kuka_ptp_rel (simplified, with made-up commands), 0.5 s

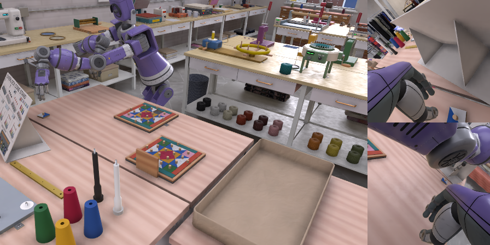R joints 97 5 -77 125 43 -97 64, 339 148 122, 0 0 -100, 73 68 0, 23, tips 15 28 124, 24 66 126, 6 66 126, -10 41 65. L joints 97 15 -14 43 -17 -99 68, 675 387 122, 0 0 -100, -17 -98 0, 23, tips 15 -27 124, 23 -66 126, 7 -66 125, -10 -40 66. Torso joints 403. Base. Camera 713 2001 777, -43 -78 -46, -89 45 7

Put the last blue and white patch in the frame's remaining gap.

R: PTP_REL {A1 -0.05, A2 0.31, A3 0.10, A4 0.15, A5 0.06, A6 0.15, A7 -0.11}
R: GRIP(23.3)
L: PTP_REL {A1 0.18, A2 -0.19, A3 -0.11, A4 -0.37, A5 -0.10, A6 0.09, A7 0.13}
SET_base({forward 2.0, left -3.2, turn_left -0.55})
